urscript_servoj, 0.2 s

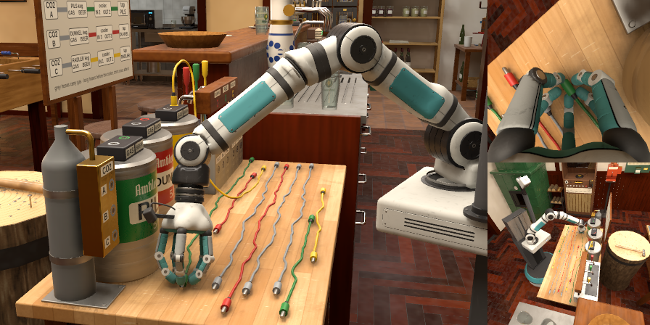R joints -51 46 80 29 48 95, 415 577 18, -18 35 -92, 42 -82 -39, 26, tips 0 -24 146, 20 -6 146, 12 16 145, -12 16 145, -20 -7 145. Torso joints 513. Base. Camera -281 1355 547, 56 -79 -27, -82 -58 0
servoj([-0.8845, 0.7978, 1.4040, 0.5097, 0.8324, 1.6517])
rq_move(212)
set_thumb([0.000, -0.024, 0.146])
set_index([0.020, -0.006, 0.146])
set_middle([0.012, 0.016, 0.145])
set_ring([-0.012, 0.016, 0.145])
set_little([-0.020, -0.007, 0.145])
set_torso([0.513])
set_base([0.000, 0.000, 0.0000])

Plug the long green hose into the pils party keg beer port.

servoj([-0.8572, 0.7636, 1.5024, 0.6946, 0.7367, 1.5730])
rq_move(211)
set_thumb([0.000, -0.022, 0.146])
set_index([0.021, -0.006, 0.146])
set_middle([0.012, 0.018, 0.146])
set_ring([-0.012, 0.017, 0.145])
set_little([-0.020, -0.006, 0.146])
set_base([0.000, 0.000, 0.0002])
